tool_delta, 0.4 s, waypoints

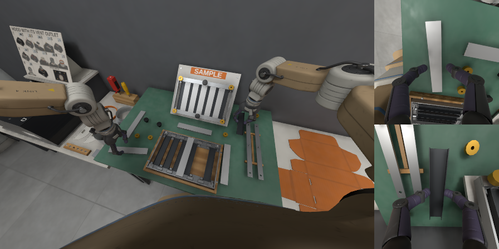R 301 551 420, 0 100 0, -95 0 31, 25, tips 0 -20 145, 0 21 146. L -308 552 269, 0 100 0, 6 0 100, 39, tips 0 28 146, 0 -27 146. Base. Camera 600, 0 81 59, 100 0 0

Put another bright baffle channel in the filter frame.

R635558477500503502485t500526488i500463481 L501500500500500500499t500500500i500500500 B500500500
